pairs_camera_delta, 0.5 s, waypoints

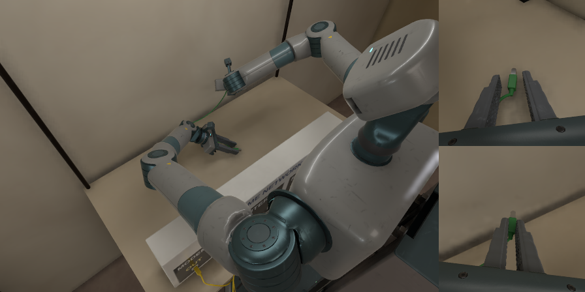R 36 -277 1266, -8 -15 99, 100 -8 6, 12. L 68 10 1244, 79 27 55, 17 77 -62, 36. Base. Camera 997, 0 -63 -78

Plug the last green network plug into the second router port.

R: grip=-12 | L: position x=+0 y=+2 z=+3 rotation rx=+0.1 ry=-0.2 rz=+0.0
